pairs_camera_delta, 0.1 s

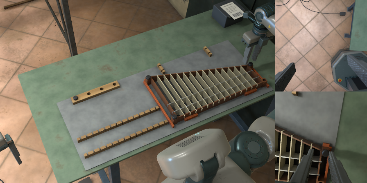R 494 -143 1602, -1 61 79, 90 -34 27, 36. L -425 246 1101, 0 62 79, 79 -48 38, 128. Base. Camera 1257, 0 -62 -79

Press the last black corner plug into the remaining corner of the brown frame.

R: position x=-59 y=+0 z=-20 rotation rx=-0.2 ry=+0.1 rz=-0.1 | L: position x=+0 y=+0 z=+0 rotation rx=+0.0 ry=+0.1 rz=+0.0 | base forward=+0 left=+0 turn_left=+0.0
